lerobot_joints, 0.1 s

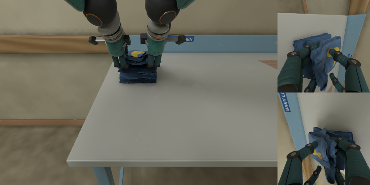R joints 108 25 -122 74 -125 42 104, 673 -53 899, 72 -2 -70, -70 0 -72, 28, tips 0 -23 145, 12 22 146, -12 22 146. L joints 107 29 -123 75 -129 31 100, 677 55 894, 71 -11 -70, 69 -10 71, 28, tips 0 23 145, 12 -22 146, -12 -22 146. Torso joints 483. Base. Head 0 34. Camera 197 0 1057, 83 0 -56, 0 -100 0
{"right_j1.pos": 107.7, "right_j2.pos": 25.1, "right_j3.pos": -121.9, "right_j4.pos": 74.2, "right_j5.pos": -124.8, "right_j6.pos": 41.5, "right_j7.pos": 104.0, "right_grip.pos": 22, "right_thumb_x.pos": 0.0, "right_thumb_y.pos": -23.2, "right_thumb_z.pos": 145.3, "right_index_x.pos": 11.5, "right_index_y.pos": 22.1, "right_index_z.pos": 146.3, "right_middle_x.pos": -11.5, "right_middle_y.pos": 22.3, "right_middle_z.pos": 146.5, "left_j1.pos": 106.9, "left_j2.pos": 28.6, "left_j3.pos": -123.4, "left_j4.pos": 75.3, "left_j5.pos": -129.4, "left_j6.pos": 31.5, "left_j7.pos": 100.3, "left_grip.pos": 22, "left_thumb_x.pos": 0.0, "left_thumb_y.pos": 23.2, "left_thumb_z.pos": 145.2, "left_index_x.pos": 11.5, "left_index_y.pos": -22.2, "left_index_z.pos": 146.4, "left_middle_x.pos": -11.5, "left_middle_y.pos": -22.3, "left_middle_z.pos": 146.4, "t1.pos": 483.3, "forward.pos": 0.0, "left.pos": 0.0, "turn_left.pos": 0.0, "pan.pos": 0.1, "tilt.pos": 34.3}

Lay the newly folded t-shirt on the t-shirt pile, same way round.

{"right_j1.pos": 108.0, "right_j2.pos": 25.6, "right_j3.pos": -121.8, "right_j4.pos": 75.4, "right_j5.pos": -125.3, "right_j6.pos": 41.9, "right_j7.pos": 104.7, "right_grip.pos": 27, "right_thumb_x.pos": 0.0, "right_thumb_y.pos": -26.0, "right_thumb_z.pos": 145.4, "right_index_x.pos": 11.5, "right_index_y.pos": 24.6, "right_index_z.pos": 146.3, "right_middle_x.pos": -11.5, "right_middle_y.pos": 25.3, "right_middle_z.pos": 146.3, "left_j1.pos": 107.1, "left_j2.pos": 29.4, "left_j3.pos": -123.1, "left_j4.pos": 76.7, "left_j5.pos": -130.2, "left_j6.pos": 32.0, "left_j7.pos": 100.9, "left_grip.pos": 27, "left_thumb_x.pos": 0.0, "left_thumb_y.pos": 25.9, "left_thumb_z.pos": 145.3, "left_index_x.pos": 11.5, "left_index_y.pos": -25.2, "left_index_z.pos": 146.4, "left_middle_x.pos": -11.5, "left_middle_y.pos": -25.3, "left_middle_z.pos": 146.4, "t1.pos": 483.4, "forward.pos": -0.1, "left.pos": 0.0, "turn_left.pos": 0.0, "pan.pos": 0.1, "tilt.pos": 34.2}
